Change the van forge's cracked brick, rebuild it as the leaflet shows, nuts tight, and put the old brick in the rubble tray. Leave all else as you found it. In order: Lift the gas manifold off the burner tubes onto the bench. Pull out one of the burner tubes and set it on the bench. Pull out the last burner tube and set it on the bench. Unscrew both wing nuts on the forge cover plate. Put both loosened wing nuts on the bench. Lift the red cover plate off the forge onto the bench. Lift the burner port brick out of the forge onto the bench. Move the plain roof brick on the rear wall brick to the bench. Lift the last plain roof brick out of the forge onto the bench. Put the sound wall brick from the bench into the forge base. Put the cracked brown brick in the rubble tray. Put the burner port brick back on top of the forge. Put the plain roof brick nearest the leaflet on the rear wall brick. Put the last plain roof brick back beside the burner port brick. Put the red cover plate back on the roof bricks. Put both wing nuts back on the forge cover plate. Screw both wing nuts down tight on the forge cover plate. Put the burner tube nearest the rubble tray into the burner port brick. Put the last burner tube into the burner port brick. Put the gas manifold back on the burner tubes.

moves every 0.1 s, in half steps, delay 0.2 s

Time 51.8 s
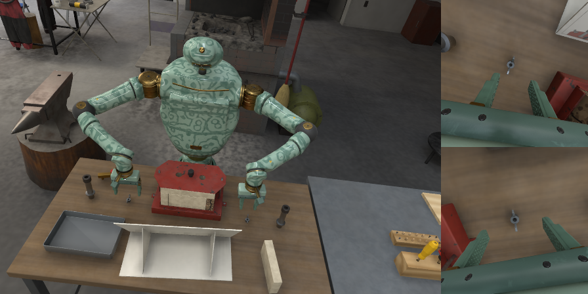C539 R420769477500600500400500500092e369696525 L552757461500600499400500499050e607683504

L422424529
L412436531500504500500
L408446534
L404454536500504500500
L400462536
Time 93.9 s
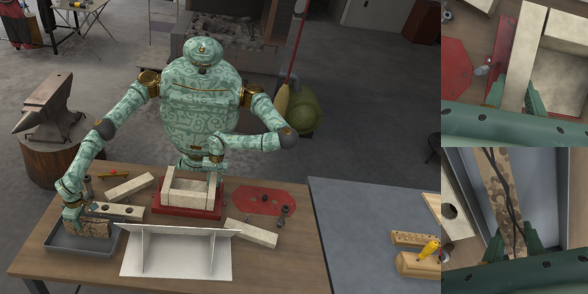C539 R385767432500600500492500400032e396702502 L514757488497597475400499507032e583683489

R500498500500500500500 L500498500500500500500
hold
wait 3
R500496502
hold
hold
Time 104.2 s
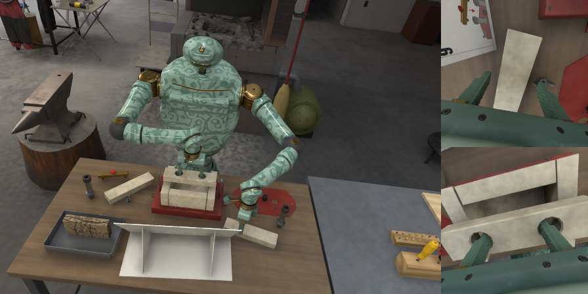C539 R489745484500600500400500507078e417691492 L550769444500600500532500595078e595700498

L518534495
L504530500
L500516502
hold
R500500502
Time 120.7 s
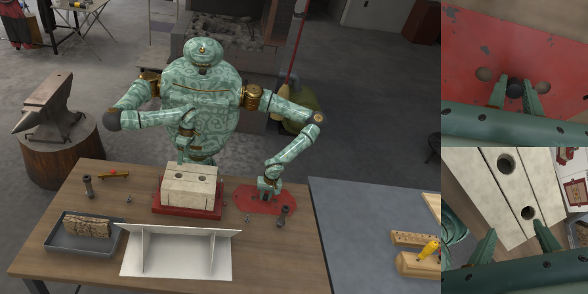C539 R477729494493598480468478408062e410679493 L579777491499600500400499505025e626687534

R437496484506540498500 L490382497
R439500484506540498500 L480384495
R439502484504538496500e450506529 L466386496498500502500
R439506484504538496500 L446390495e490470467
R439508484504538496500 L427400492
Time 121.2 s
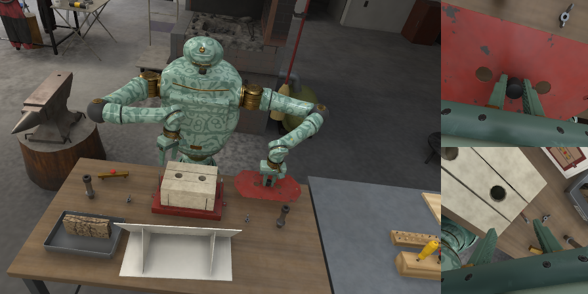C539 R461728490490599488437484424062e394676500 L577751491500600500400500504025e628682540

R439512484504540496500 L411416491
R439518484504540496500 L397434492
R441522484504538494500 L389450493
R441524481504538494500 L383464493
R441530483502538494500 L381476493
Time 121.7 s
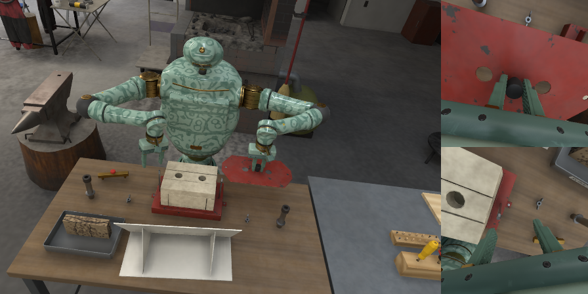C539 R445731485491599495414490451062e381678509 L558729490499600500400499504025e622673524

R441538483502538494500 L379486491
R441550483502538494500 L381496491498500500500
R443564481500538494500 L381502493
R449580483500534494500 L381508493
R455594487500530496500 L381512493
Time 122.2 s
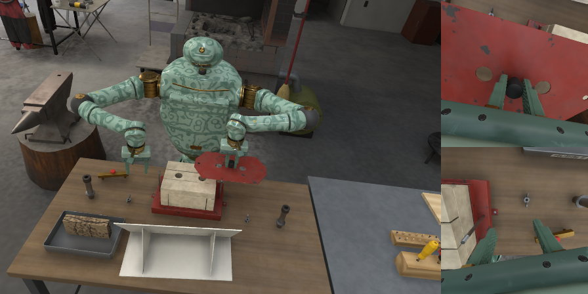C539 R430741480496600500402496483062e371684519 L528725487500600500400500504025e599664499

R469604492498520496500 L383516493
R484604497498510498500 L389518493
R494584500498504500500 L406516496
R500558500 L430512498
R504528502 L462504500
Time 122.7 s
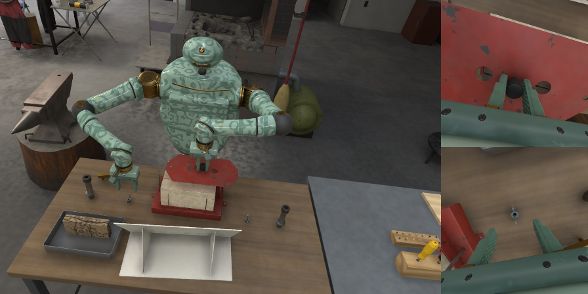C539 R420765477500600501400500506062e369696525 L499731485500600500400500504025e569664486

R504508502
L498490500498502500500
hold
hold
hold
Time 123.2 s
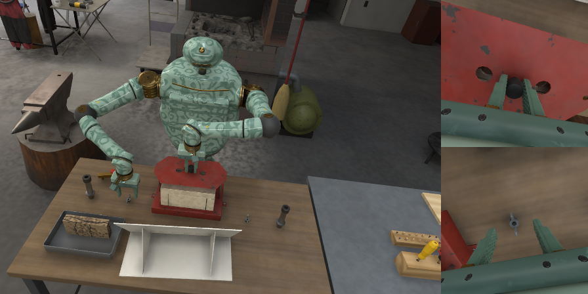C539 R420773477500600501400500507062e370700525 L489734485499600500400499505025e560666484

L500496500500498500500
L500500498
L500504498502500498500
L500504498
L500504500500500500500
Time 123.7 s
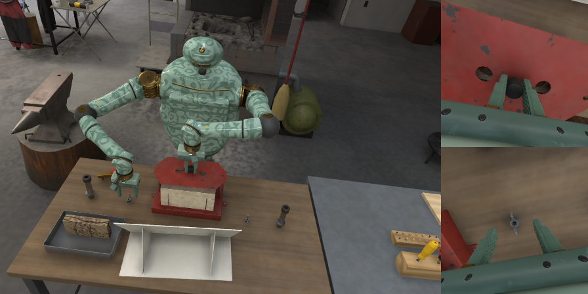C539 R420773477500600500400500506062e370700525 L489735484500600500400500504025e559666484

L500502502
L500504502
L500506502
L500504502
L500504502
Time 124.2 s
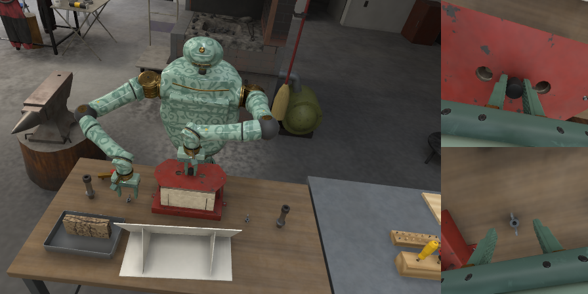C539 R420773477500600500400500506062e370700525 L489738484500600501400500505025e559668484

L500502502
L500502502
hold
hold
L500492502500500500500
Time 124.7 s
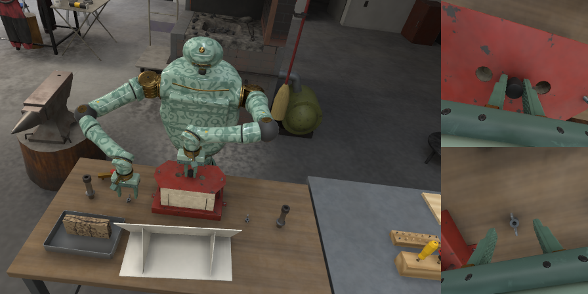C539 R420773477500600500400500506062e370700525 L489740484499600501400499505025e559670483

hold
R500498502
hold
L500498502500500500519
hold
L500500502
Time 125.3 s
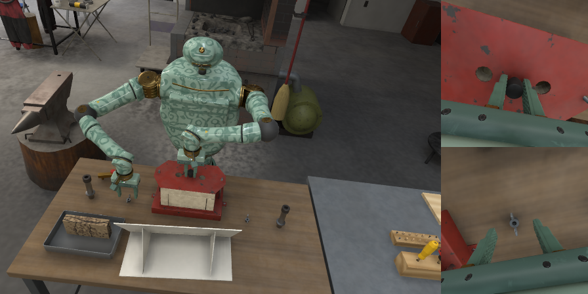C539 R420773477500600500400500506062e370700525 L489740484499600501400499505025e559670483

hold
hold
L502482502500500498500
L502458502
L510444497
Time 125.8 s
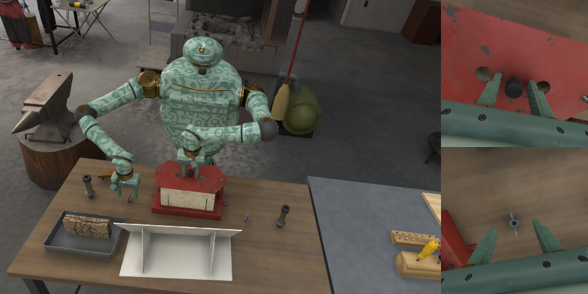C539 R420774477500600500400500506062e370700525 L489740484500600501400500505044e559670483

L525444490
L557460481500502500500
L586478471
L604498464500504500500
L610512461500504498500e600528526
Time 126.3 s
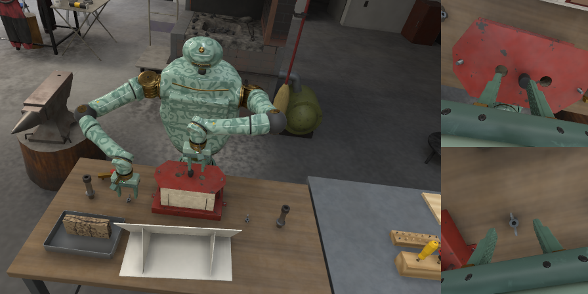C539 R420773477500600500400500506062e370700525 L497728481500600500400500506044e565662486

L610524461502504498500
L608532462500504498500
L604540464500504498500
L602546466500504498500
L600554466500504498500
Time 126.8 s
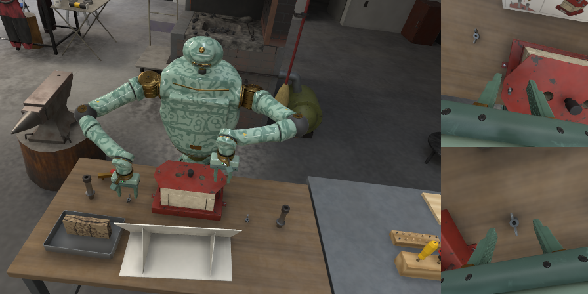C539 R420773477500600500400500506062e370700526 L525733471500600500400500509044e590669493

L594562468500504498500
L584574471
L575586475498502500500
L557596481498502500500
L537602488
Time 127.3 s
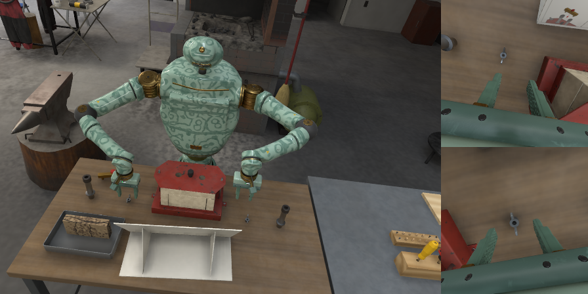C539 R420773477500600500400500506062e370700526 L549750462501600501401500512044e605680503

L518590493498502498500
L504570498
L498540500
hold
hold
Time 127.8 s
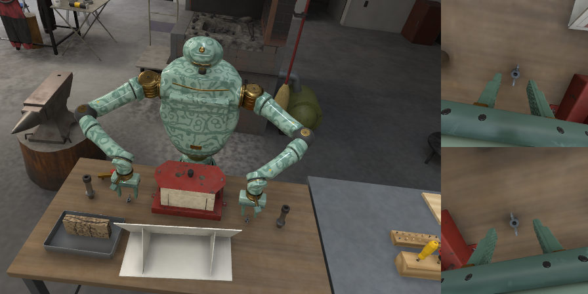C539 R420773477500600500400500506062e370700525 L556772460501600500401501514044e606692505

hold
R500516500500500498481 L498516500500498502500
R500532500 L498532500
R500538500 L498538500
R500530502498500500500 L498530500
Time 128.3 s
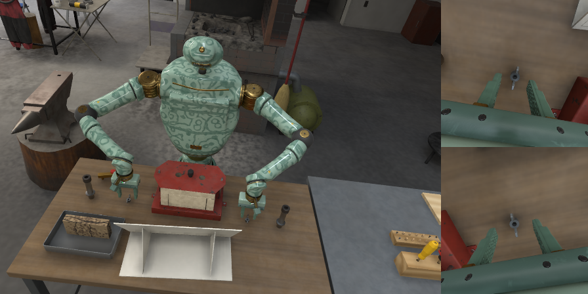C539 R420776477500600501400500506046e370701526 L556775460500600500401500513044e606694505

R500516502 L500516500
hold
hold
R500500500500500500460 L500498500500500500460
R500500500500500500460 L500498500500500500460
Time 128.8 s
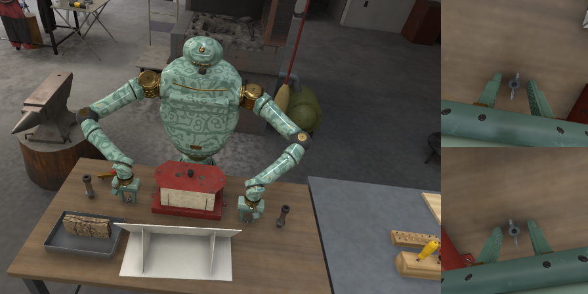C539 R420781477500600500400500506043e371704526 L556780460500600500401500513044e604697504

R500498500500500500461 L500500502500500500470
L500500502
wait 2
R500496502 L500496500
R500484502 L500484500
R502466502 L498464502
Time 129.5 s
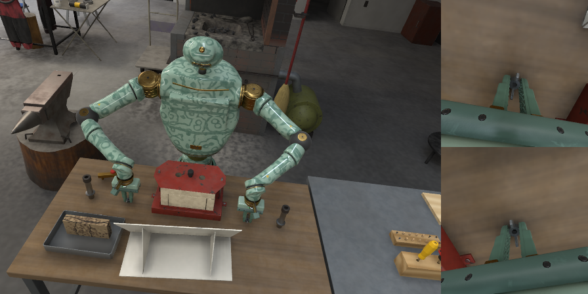C539 R420781477500600500400500506017e371704526 L556780460500600500401500513017e604697505

R508436504 L490434509500498500500
R516412507 L481408513
R529400510 L469398522
R541398512 L462398528502498500500
R551400515 L452402537502496500500
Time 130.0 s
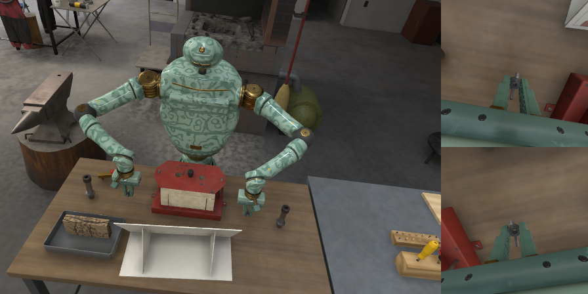C539 R422769478500600499400500506017e369698526 L554768461500600499401500512017e607691505

R559406519 L444408541
R565410520 L437412546502496500500
R571414522 L435418546
R576420524 L431422550502496500500
R574430524 L431432550
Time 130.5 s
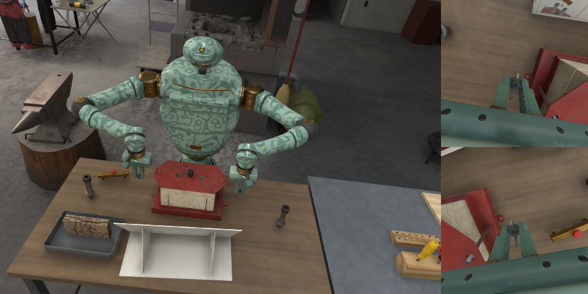C539 R435744481500600499400500507017e372687518 L541743470500600499400500509017e605678502

R561450518 L440452544500498500500
R545472513 L456472533500498500500
R524488507 L477486517
hold
L498498502
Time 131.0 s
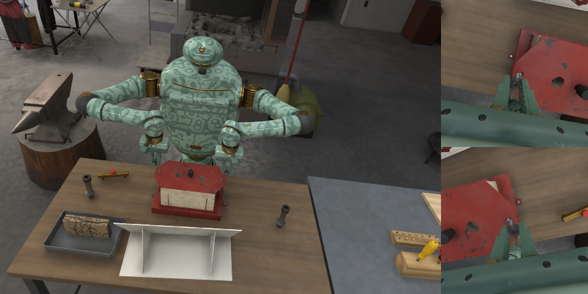C539 R452729486500600499400500506017e383675508 L526728481501600500400501507017e595667496

R500498502
R502500502 L498502500
R506516500 L494516500500500502500
R512532499502500500500 L488530503502500502500
R510538499 L490536503
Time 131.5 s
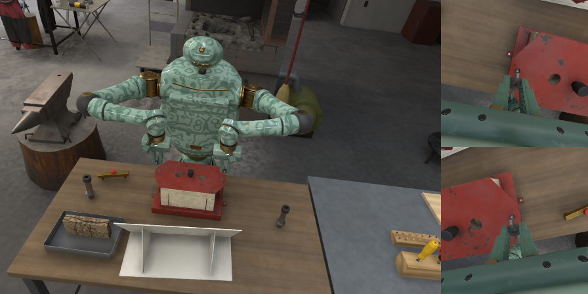C539 R453729486500600500400500506017e383675507 L525728482500600500400500507017e595666496

R504534500 L496534500
R500528502 L500528502
R500520502 L500520502
R500518502 L500516500
R500516500 L500514500
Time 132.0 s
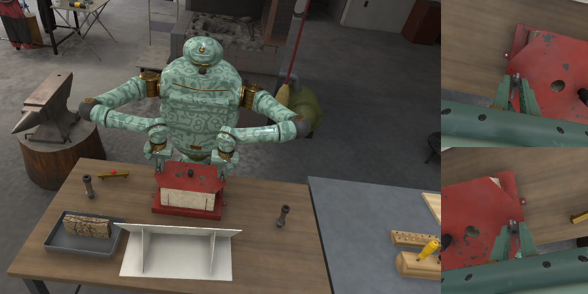C539 R454737486500600501400500506017e385680506 L523737482500600501400500506017e593672494

L500510500
hold
hold
L500500500
hold
R500502502
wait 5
R500502502500500500540 L500500500500500500540
R500502502500500500540 L500500500500500500540
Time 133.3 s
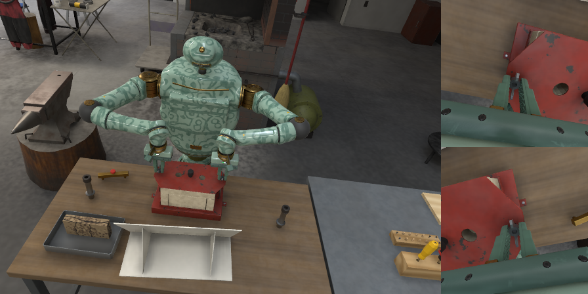C539 R454740486500600500400500506017e385682506 L523739482500600501400500507017e593673494

R500502500500500500537 L500500502500500500528
L500498502
hold
hold
hold
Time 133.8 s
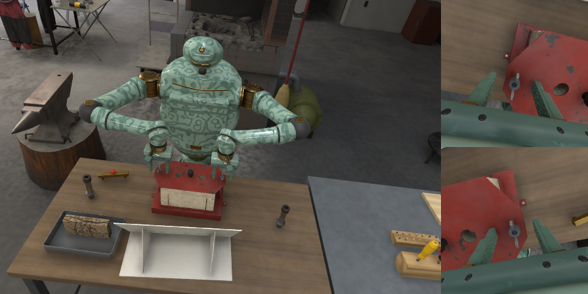C539 R454740486500600500400500506062e385682506 L523739482500600501400500506062e593673494

R500498502
R496498498 L504500506
R481496481 L519500521498500500500
R464494466 L536500532
R454496471 L546498529
R451498485 L549498517
R452500507 L546500497
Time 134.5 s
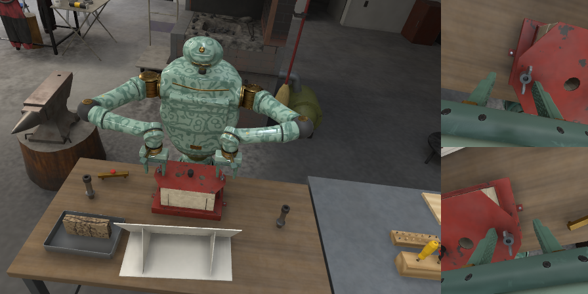C539 R449739481500600500400500506062e383682508 L529739487500600500400500507062e597673497

R459500522 L541500480
R476500535 L524500465
R493500545 L507500455
R507500548 L493500452
R519500545 L481500457
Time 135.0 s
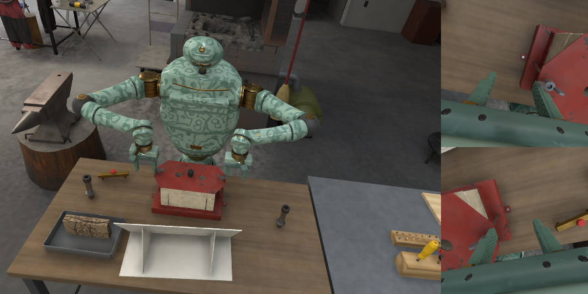C539 R440739486500600500400500507062e375682515 L537739483500600500400500507063e606674503

R536500528 L464498474
R545500509 L453498493
R543500487 L457500515
R534500472 L468500532
R520498461 L483500543
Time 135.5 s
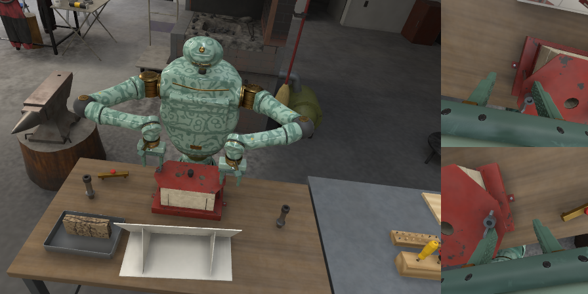C539 R447740492500600500400500507062e377681513 L530739476500600500400500507062e598674497

R503498456 L497500544
R485498455e500512500 L513500545
R472500462 L526500540
R461500480 L541500522
R454500501 L546500501
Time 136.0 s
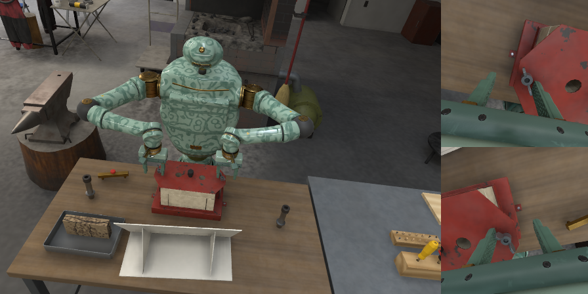C539 R449740482500600501400500506062e382682508 L529740486500600500400500506062e598673497

R461500522 L539500480
R474500540 L526500464
R489500547 L513498453
R503500546 L499498454
R518500541 L482500459
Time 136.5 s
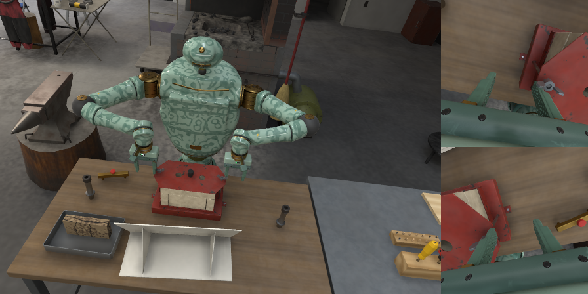C539 R440740486500600500400500507062e375683515 L537740483500600501400500507063e606674503

R534500532 L464500470
R545500513 L455500491
R546500493 L454498509
R535500474 L466498528
R518498459 L483500543
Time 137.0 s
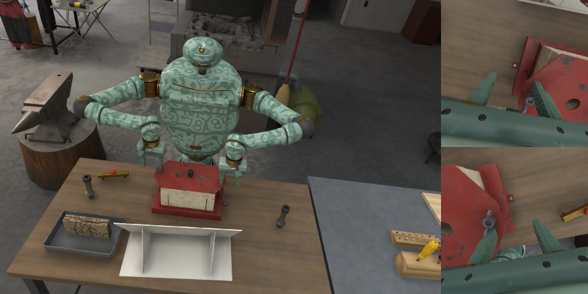C539 R447740492500600500400500507062e377682513 L530740476500600501400500507062e599674498

R503498454 L497500548
R493498454 L507500546
R476500463 L524500537
R461500480 L539500522
R452500501 L548500503
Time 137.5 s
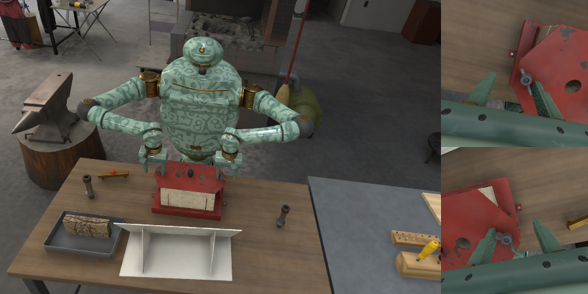C539 R449740482500600501400500506062e382682508 L528740486500600500400500506062e597673497

R457498517 L545500485
R472500534 L528500468
R489500543e481506521 L509500457
R503500548 L497500452
R515500545 L487498455
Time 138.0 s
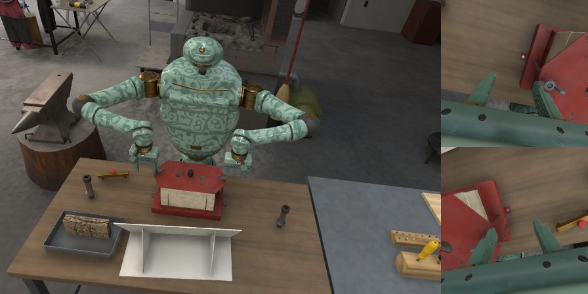C539 R440740485500600500400500507062e375683515 L537740483499600500400499507063e606674503

R532500532 L470498470
R543500515 L455500489
R546500493 L454500509
R539500476 L461500526
R522498463 L478500539
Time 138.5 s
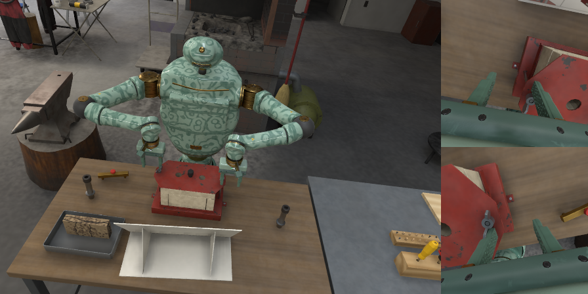C539 R447741493500600500400500507062e376683513 L531740476500600501400500507062e599674498

R505498458 L495500544
R491498454 L509498548e521506513
R478500459 L523498543e529508520
R462500474 L538500528e538506528
R454500495 L547502507
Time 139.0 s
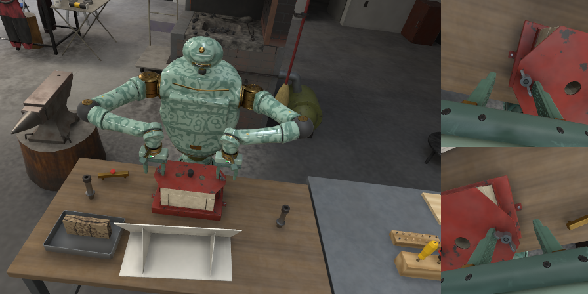C539 R449741482500600501400500506062e382683508 L528740486500600500400500506062e597673497

R459500518 L541500484
R470500534 L532500466
R485500543 L517500457
R499500546 L501500456
R515500545 L483498457
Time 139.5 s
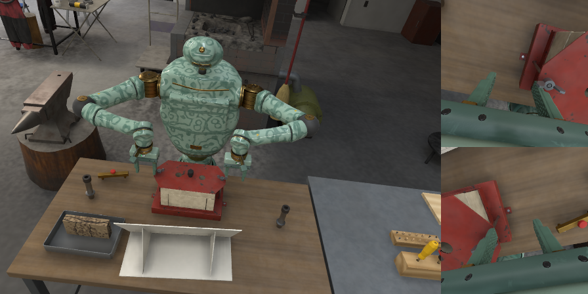C539 R440741485500600500400500507062e375684515 L538740483500600500400500507063e606675503

R530500538 L470498464
R543500519 L457498485
R546500497 L454500505
R537500478 L463500524
R524498463 L478500539
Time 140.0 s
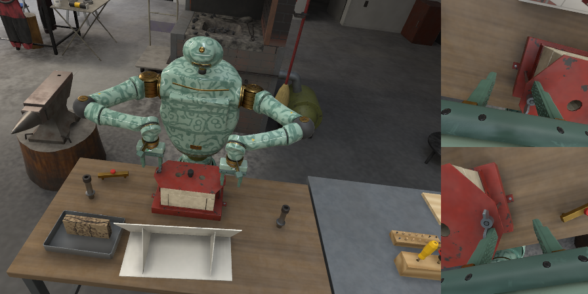C539 R446741493500600500400500507062e376683514 L531740476500600501400500507062e599675498

R509498455e515510487 L491500547
R497498454 L503500546
R478500461 L520500541
R465500476 L536500530
R463500490 L537500514
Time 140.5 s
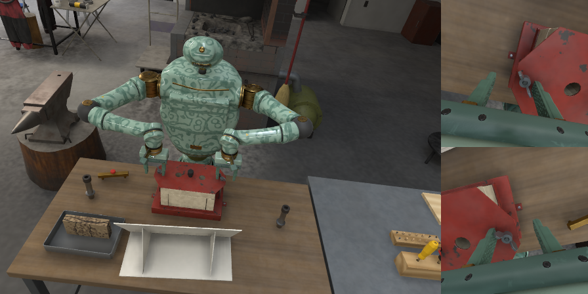C539 R450741482500600501400500506062e382684508 L528741485500600500400500506062e597673496

R470498500 L530500502
R472498506 L528500494
R479498509 L527500490
hold
R494500508 L522498493498498496506
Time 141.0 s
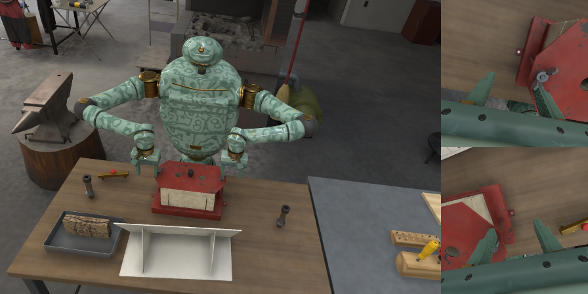C539 R442741481501600500400501507064e378684512 L534741487498600501400498507066e604674502

L520498493498496496500
hold
hold
hold
R495500512
R493500516
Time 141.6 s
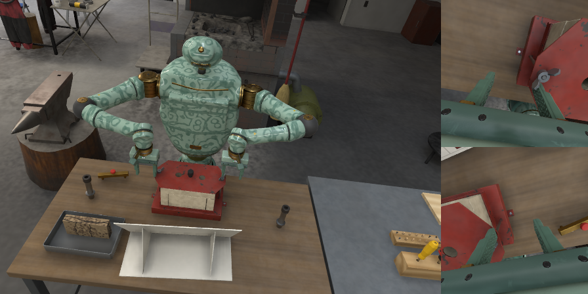C539 R441741481501600500400501508064e376684513 L534741487498600501400498508066e605674502

R493500520
R495500520
R497500518
hold
hold
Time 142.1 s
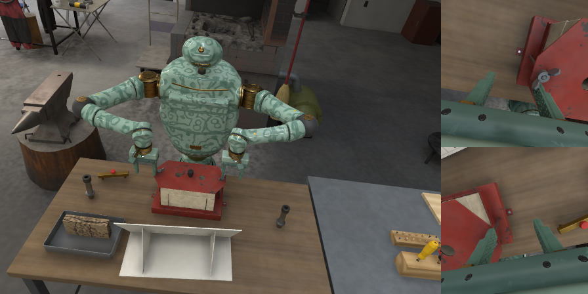C539 R440741483501600499400501509064e375684515 L534741487498600501400498508066e605674502

R502500500 L502500500
R503496488 L488496507
R503476488 L487476509
R500456494 L494454502
R486452501 L514450491
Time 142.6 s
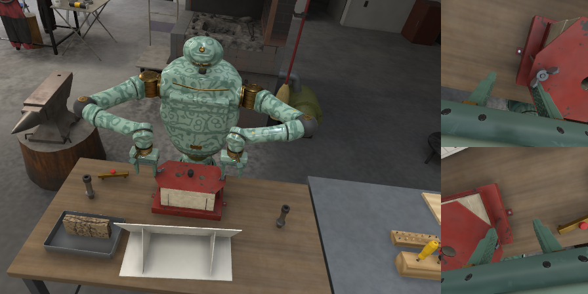C539 R441740481500600500400500507062e376684514 L533740488500600500400500506062e603674501

R468458502 L537460480
R440476498 L564480466
R412494495 L585498453
R400510498 L593512448
R396518498 L597518446
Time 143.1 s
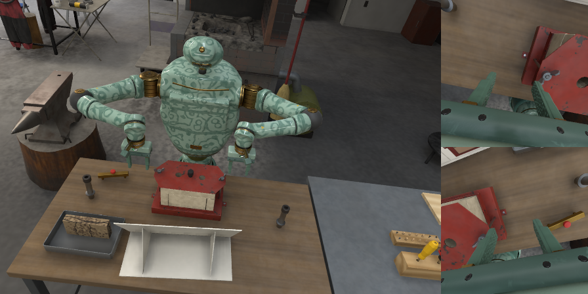C539 R432731480500600500400500506062e372678518 L542731483499600500400499506062e608669506

R398524496 L597524448
R398528496 L597528448
R398530496 L597530448
R398532496 L595532448
R400532498 L593534446
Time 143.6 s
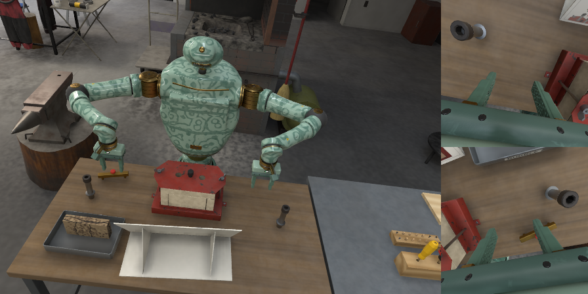C539 R404737479501600501400500506062e361682535 L567737469499600500400499506062e618675518

R404532498 L591534448
R420528497498500502500 L576528457
R442520499 L556522469
R468510500 L531512482
hold
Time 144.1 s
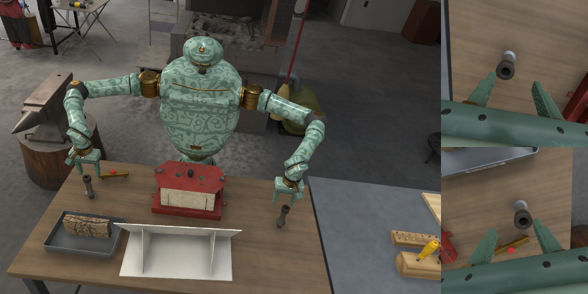C539 R381745479500600500400500506062e357684546 L589745456499600500400499506062e620680521

R500500500
L500500500500500500500
hold
hold
R500520500500500500496 L498498502
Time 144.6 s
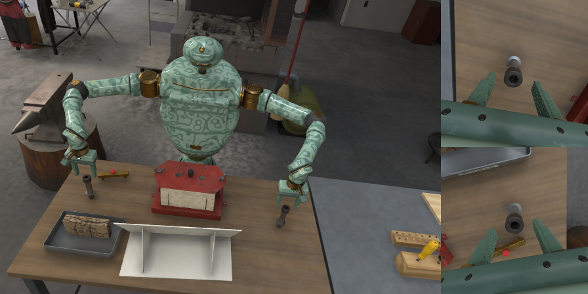C539 R378746479500600500400500506062e357684547 L592746455500600500400500506062e620681520

R500538500
R500544500
R500536500
R500520500
R500506502
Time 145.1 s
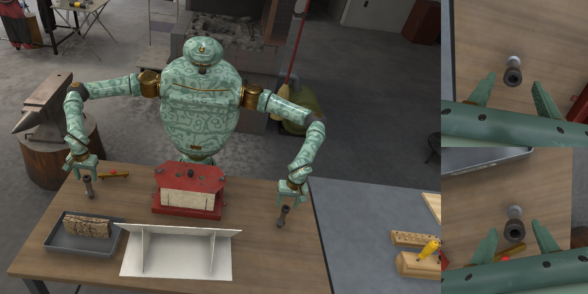C539 R378753478500600501400500506058e357686546 L591746455500600500400500506062e620681520

hold
hold
R500498500500500500460
R500498500500500500460
R500500500500500500460
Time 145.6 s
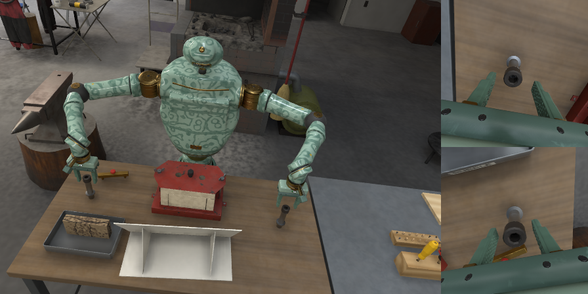C539 R378755478500600500400500506058e357687546 L591746455500600500400500506062e620681520

R500500500500500500490
R500500500500500500490
R500500502500500500490
R500496502
R500484502
R504464500
